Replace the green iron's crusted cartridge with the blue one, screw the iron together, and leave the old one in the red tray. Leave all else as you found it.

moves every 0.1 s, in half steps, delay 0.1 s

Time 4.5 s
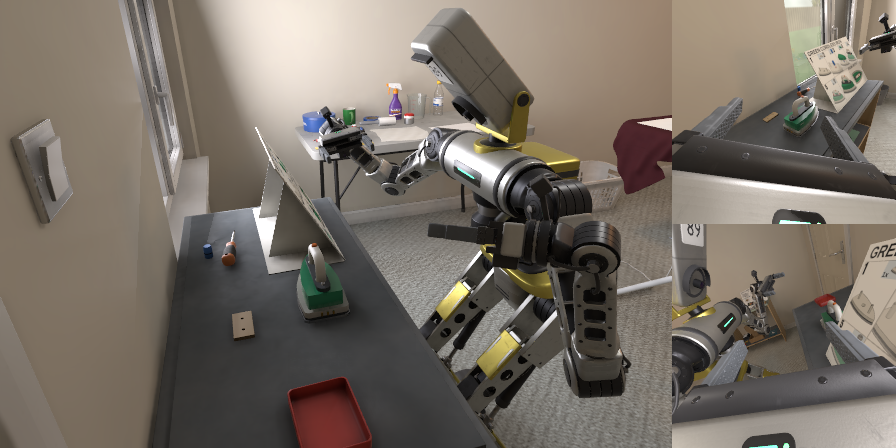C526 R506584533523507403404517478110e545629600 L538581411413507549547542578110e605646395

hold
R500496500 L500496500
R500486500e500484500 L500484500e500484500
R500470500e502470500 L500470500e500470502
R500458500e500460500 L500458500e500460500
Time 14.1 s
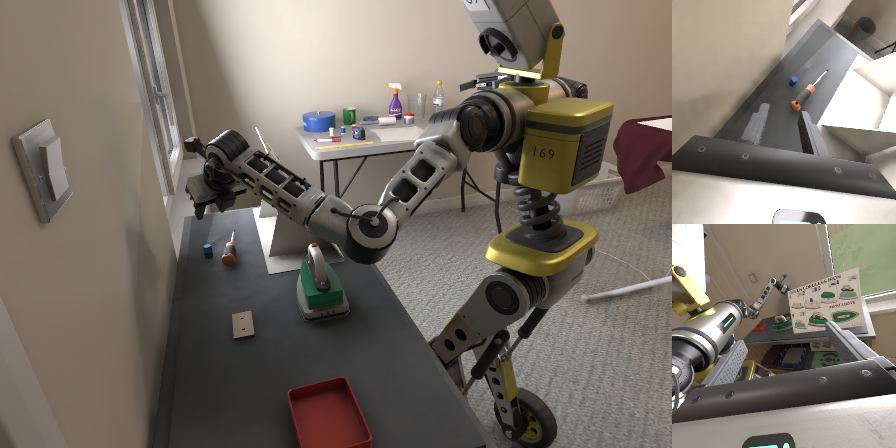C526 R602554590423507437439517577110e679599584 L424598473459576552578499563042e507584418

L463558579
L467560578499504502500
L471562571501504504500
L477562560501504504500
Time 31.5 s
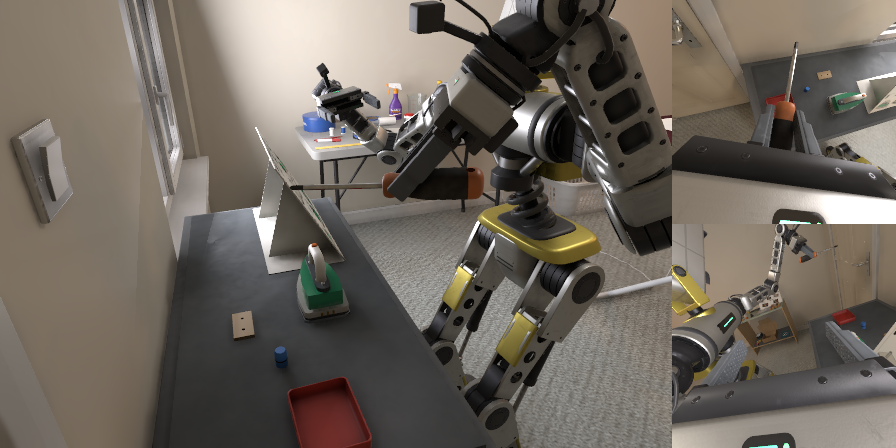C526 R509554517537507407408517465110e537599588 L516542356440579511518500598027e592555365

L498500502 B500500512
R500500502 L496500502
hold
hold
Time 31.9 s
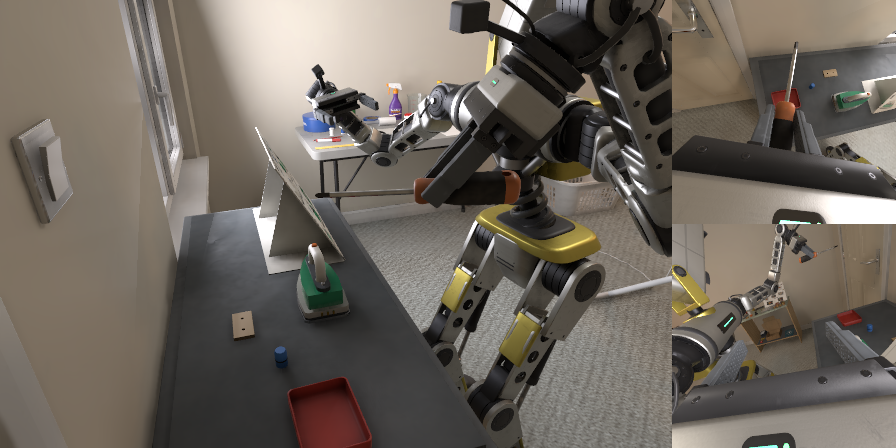C526 R509554514540507409409517462110e535599586 L520542354439579509515500599027e594555365

hold
hold
E493500
E472502
E441505
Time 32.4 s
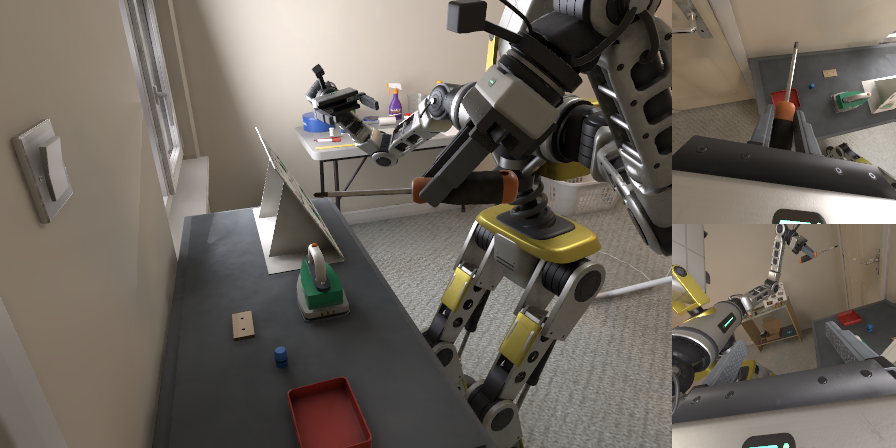C526 R509554514540507408409517462110e535599586 L519542354439579509515500599027e594555365

E408508
E381511
E363513
E356513
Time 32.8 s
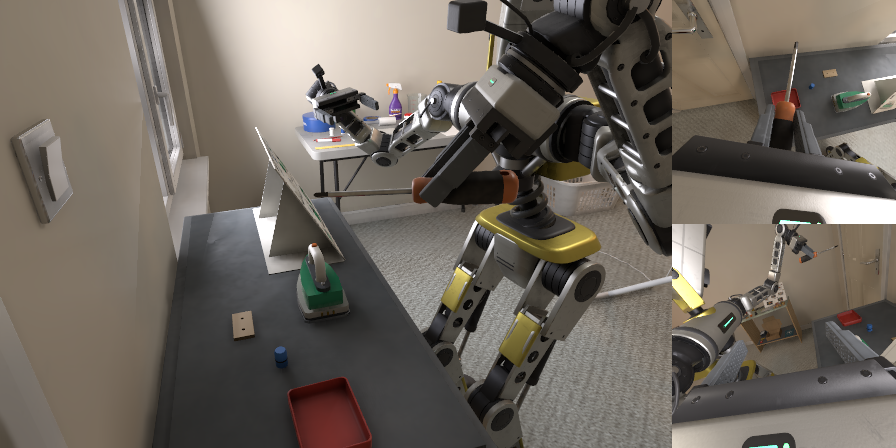C526 R509554514540507408409517462110e535599586 L519542354439579509515500599027e594555365

E361513
E379511
E406508
E442505
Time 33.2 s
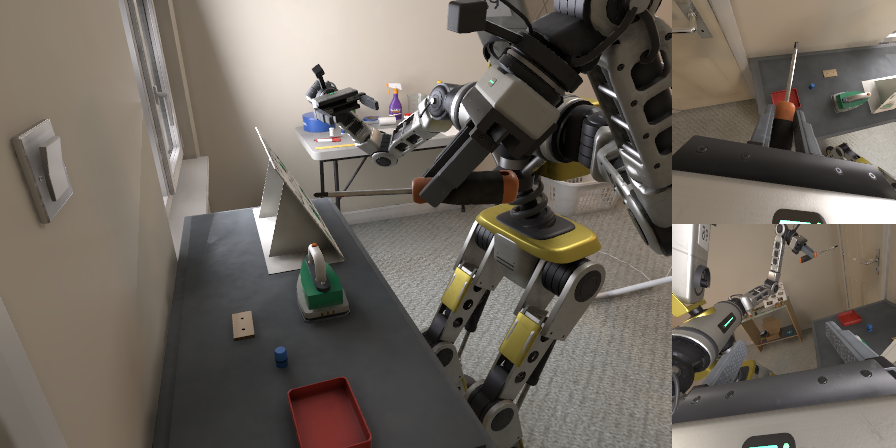C526 R509554514540507408409517462110e535599586 L519542354439579509515500599027e594555365

hold
hold
hold
hold
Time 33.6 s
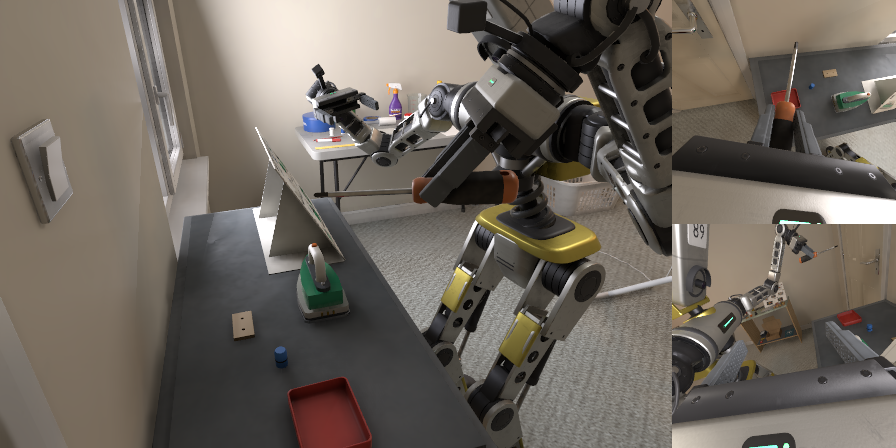C526 R509554514540507408409517462110e535599586 L519542354439579509515500599027e594555365

hold
hold
L496508518490512502500
L494516537479522504500
L494520543474526504500
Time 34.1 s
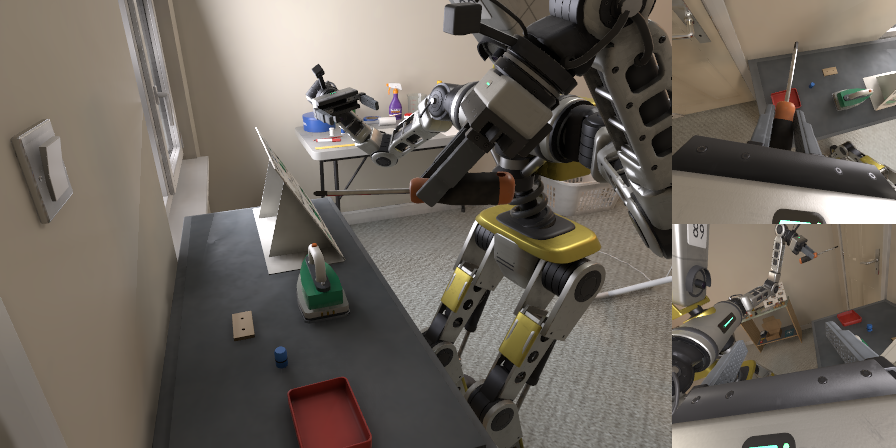C526 R509554514540507408409517462110e535599586 L519544358439579508523508597027e595557364

L494518543475528506500
L494518543476528505500
L494518543476526505500
L492520542476526505500
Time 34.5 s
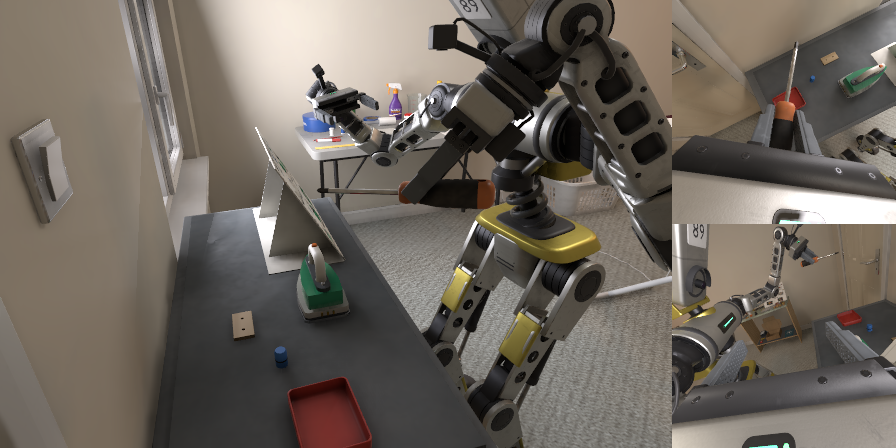C526 R509554514540507408409517462110e535599586 L517548367437578505541528587027e597562364

R501496498500500500460 L494520543476526505500
R504474491503502499460 L494520543476526505500
R510450483509502495462 L493520545476528505500
R521438463517504492500 L493518545476528505500
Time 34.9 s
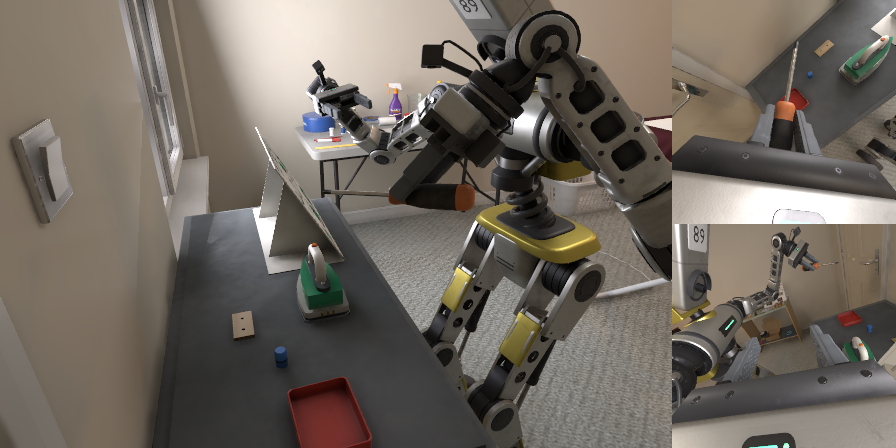C526 R510548512539509408409520463068e532594588 L516553377435576503556544570027e598565364

R529436445523508488500 L493518545476526505500
R531446440524510485500 L495518541478524505500
R530458443524510485500 L495518540479524504500
R527464444524512485500e464430497 L493516541479524504500
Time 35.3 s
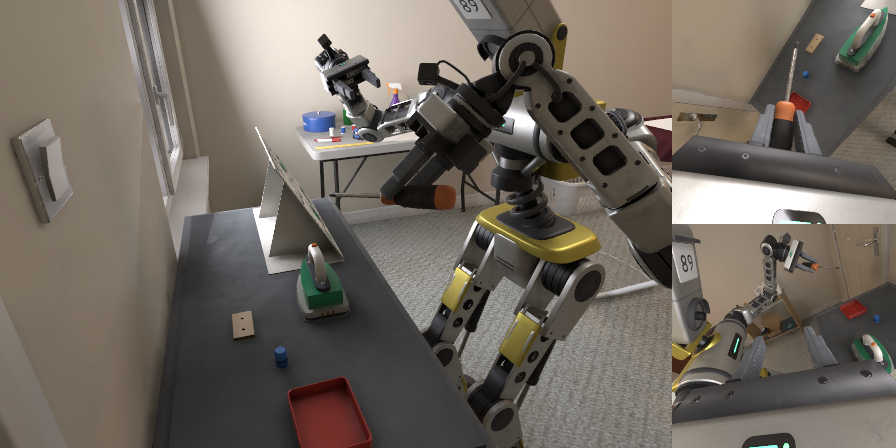C526 R516537500535523409410535474054e525575593 L514557386433574502566557549027e597567365

R527468444525514483500e448452466 L494518543478524505500
R529472441526514481500e436464443 L493518545478526505500
R529474441526514481500 L494518548476526505500
R527478444526516481500 L494520548476526505500
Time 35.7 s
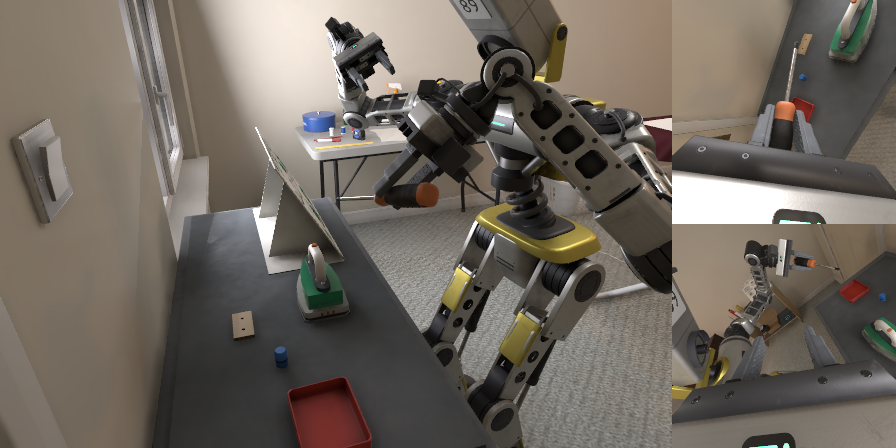C526 R521531489531535411413548489054e515568586 L513560395431573503570565528027e596569365

R525482450524516480500 L494520548476528505500
R521486453524518480500 L493520550476528505500
R518490455524520480500 L494520552476526505500
R518494460524520480500 L495518550476526505500
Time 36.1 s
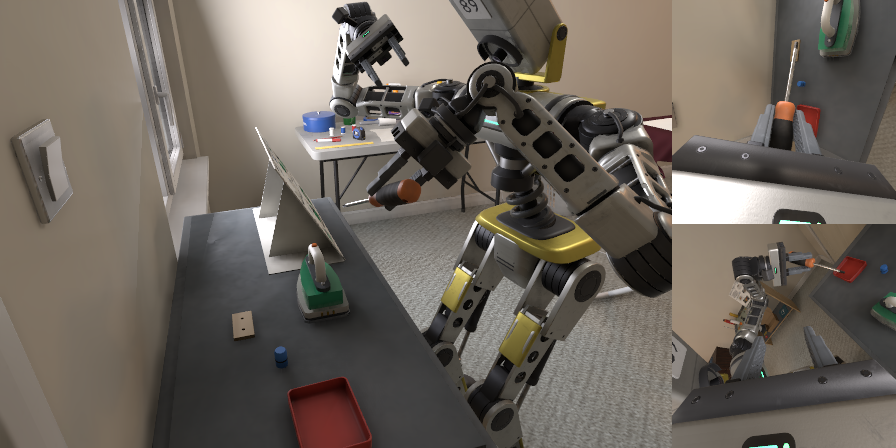C526 R527527477525549416423562513054e504553571 L511565407429571503570571497027e592571367

R516498463523520482500 L494518552476528505500
R510500467522520481500 L494520552476528505500e482500507
R508504473522522481500 L494520552476526505500
R506508476523522484500 L494520552476526505500
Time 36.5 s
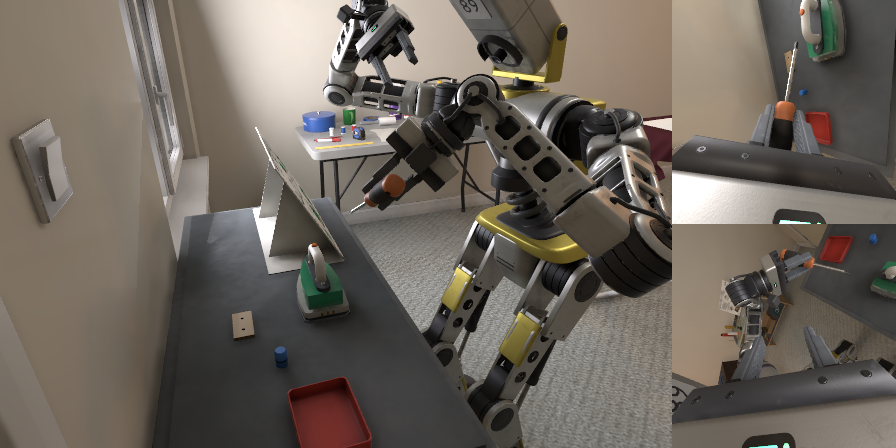C526 R530527469520560422437568536054e501543562 L510570419428569505565570469027e588572369

R502510481522524486500 L495520555476526505500
R499514487522524486500 L495520555476526505500
R498516490522524486500 L494520557476528505500
R494520495522524486500 L494520557476528505500
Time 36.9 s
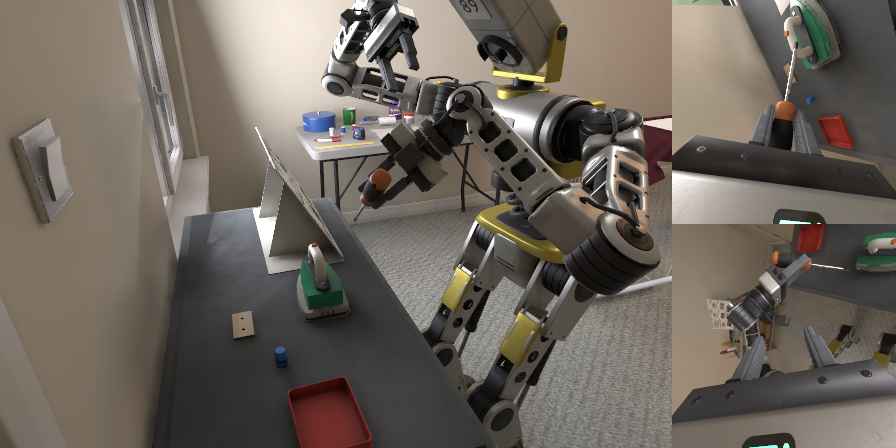C526 R530530466514570430453567558054e501536557 L509574431426567507553564444027e581573373

R492524499523526488500 L496520557474526504500
R487526505522526490500 L495520559474526504500
R484530511524526491500 L495520561477526503500
R483534514524524491500 L496522562477526503500
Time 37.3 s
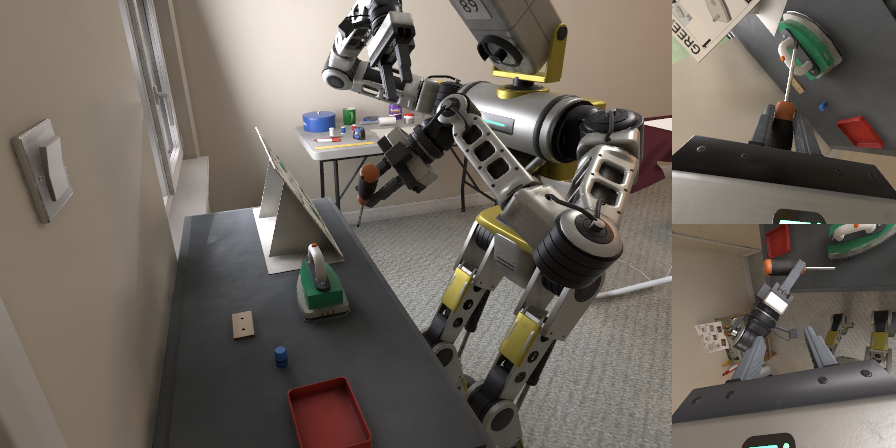C526 R527536467508581442472558576054e502532555 L508579444426567509538552424027e572573378

R481536518526524492500 L496522562476526505500
R476540524527524494500 L496520564476526505500e459486532
R474542530526524496500 L497520566474528504500e458484534
R471544535526524496500 L496522568474528504500
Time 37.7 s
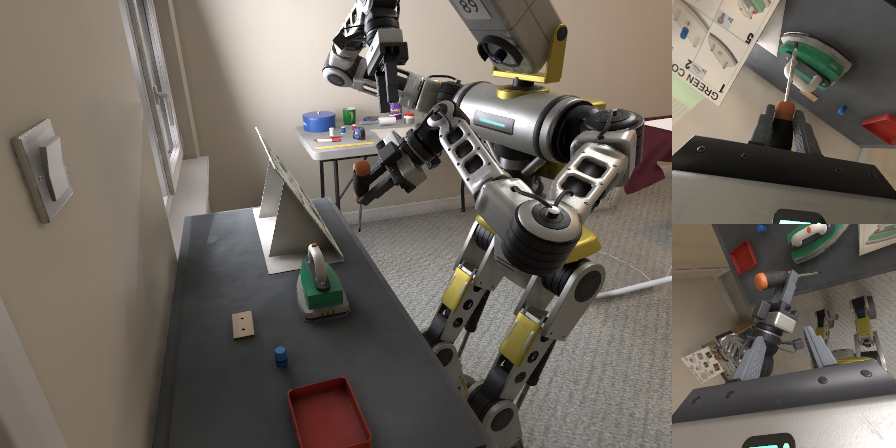C526 R522545472503590457490543590054e502531555 L507584458426566511520537409027e563571386

R469548539528522495500 L497522571476526505500
R466552542530520496500 L498522574476526505500
R464552545529520498500 L497522575473526506500
R462554551531520499500 L497522580473526506500
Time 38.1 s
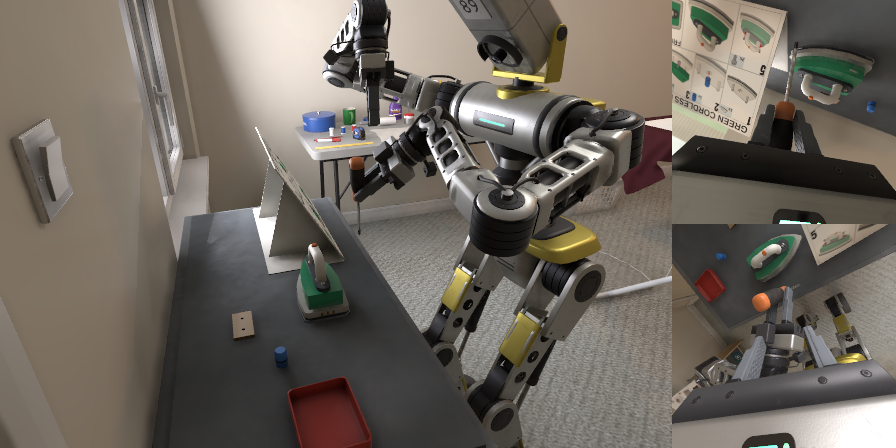C526 R515556481500597478506522597054e502533557 L506589474426566513499518402027e554570398

R461558553531518499500e504502520 L500522583476524505500e461484568
R465554548527514499500e508496521 L499522576480522504500e469484565
R474544539520510500500e507498518 L499518561485518504500
R483530523513506499500e504498511 L501512538490510502500
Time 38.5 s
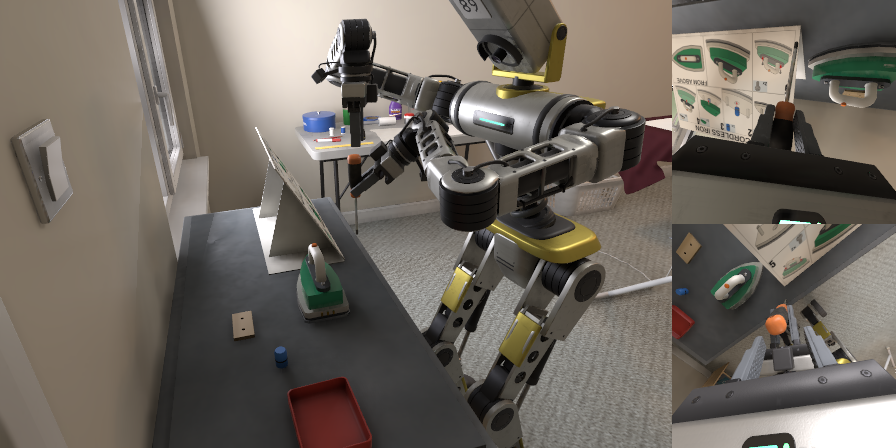C526 R507568491500600497518503598054e503534562 L506594491426566514483502401027e546567411

R494512508 L502504516
hold
R500500500
hold
R500512500
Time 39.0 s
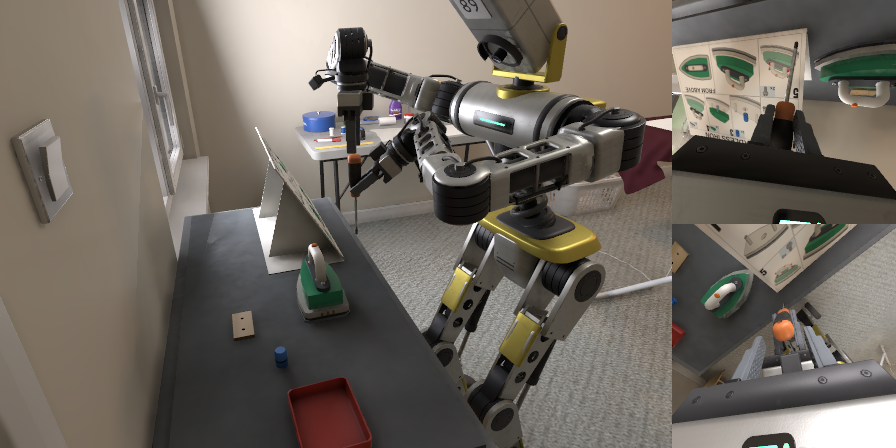C526 R506569493500600500519500598054e504533562 L506594493426566514482500402027e546567413

R501536498
R501554498
R498560499
R498552499
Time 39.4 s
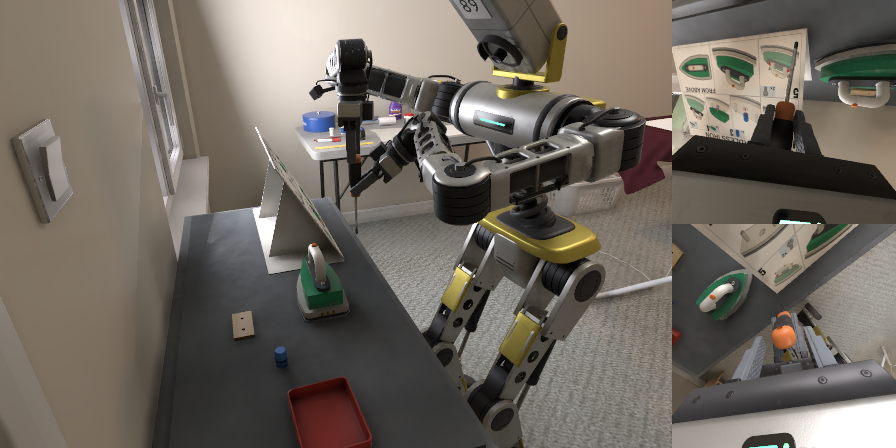C526 R506578492500600500518500598054e503538563 L506594493426566514482501402027e546567413

R500538500
R500522500
R500508500
hold
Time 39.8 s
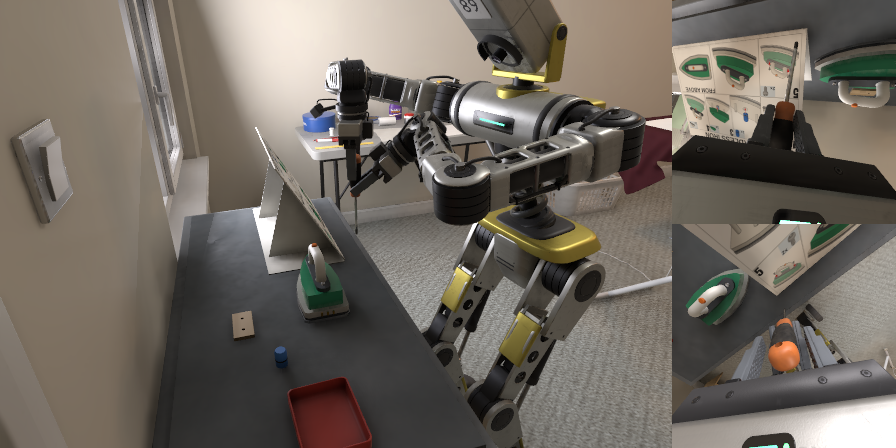C526 R506585492500600500519500598054e502541563 L506594493426566514482501402027e546567413

R500500500500500500460
R500500500500500500460
R500500500500500500461
hold
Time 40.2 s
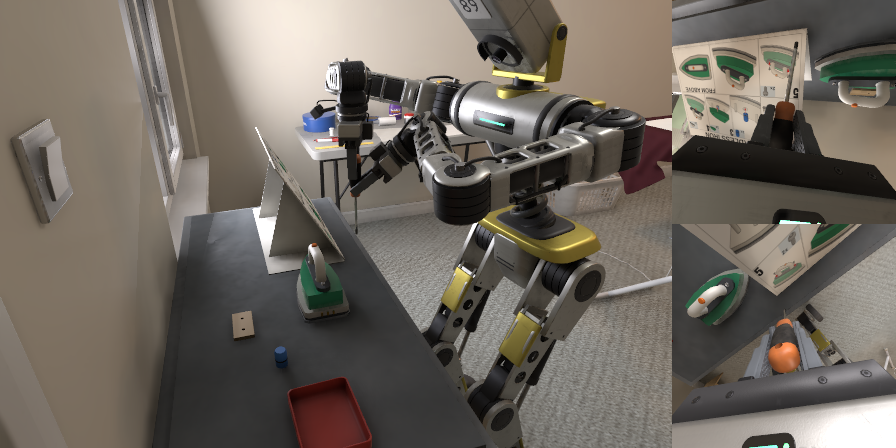C526 R506585492500600500518500598033e502541564 L506594493426566514482500402027e546567413

hold
hold
L500500500499500502531
hold
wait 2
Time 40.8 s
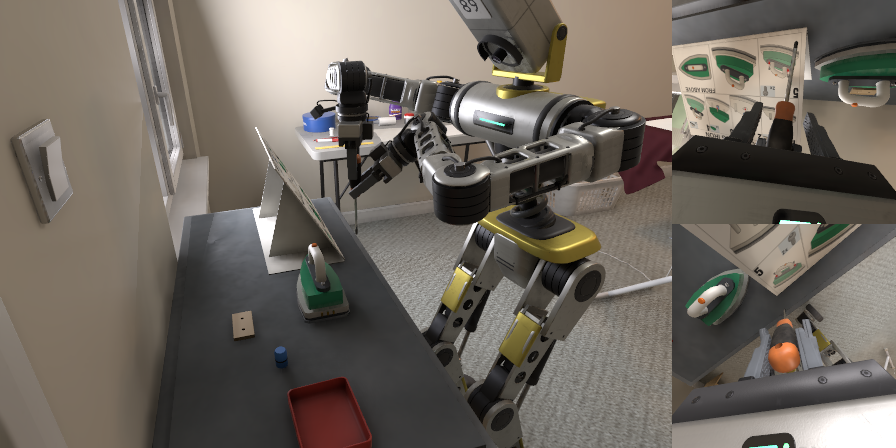C526 R506585492500600500518500598033e502541564 L506594493426565514482500402058e546567413

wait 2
L521482496
L540464489499502497500
L544462476495508496500
L536472464489514495500
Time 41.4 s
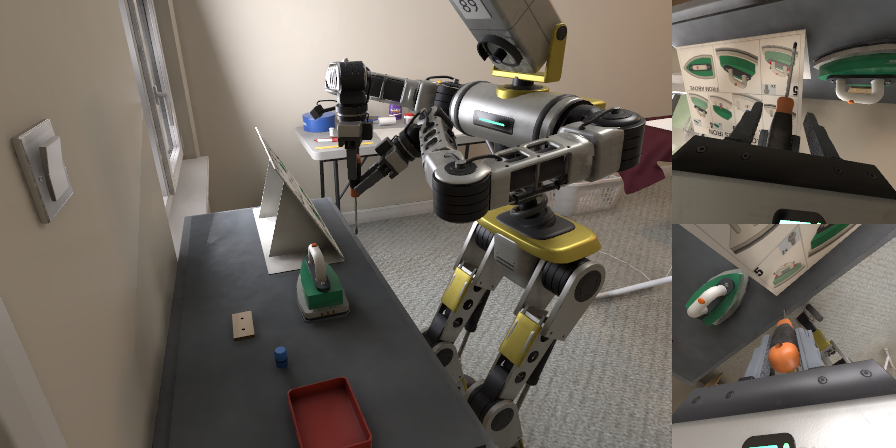C526 R506585492500600500518500598033e502541564 L511589491426566515480500402058e546564411

L518488451484518493500
L501502444480524491496
L494510440478526490500
R500498496 L494510440478526490500
